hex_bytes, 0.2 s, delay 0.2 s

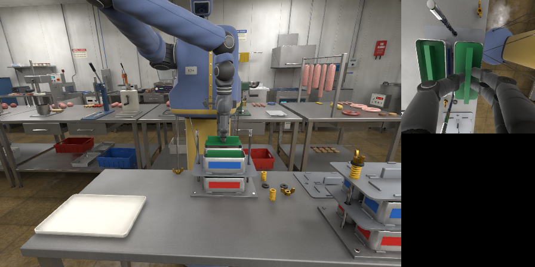R 89 279 805, -1 100 3, 8 -3 100, 7, tips 0 -16 176, 15 13 178, -15 13 177. Base. Camera 485, -1 31 95, 100 2 0

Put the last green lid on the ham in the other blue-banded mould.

7F47EB8407D87F87FCFFF800800800800800800800800800800800800
